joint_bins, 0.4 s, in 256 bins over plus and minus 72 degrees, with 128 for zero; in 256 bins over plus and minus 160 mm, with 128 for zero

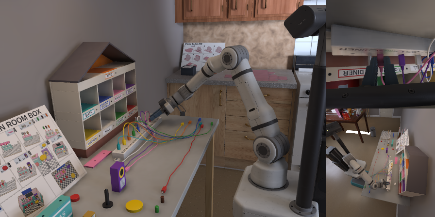R joints 25 25 105 77 48 64, 670 -111 49, 68 48 -56, -58 82 0, 11. Torso joints 318. Base. Camera -14 1152 562, 42 -86 -31, -90 -43 -3

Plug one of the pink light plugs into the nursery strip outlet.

128 127 128 127 128 130 0 128 128 128 128
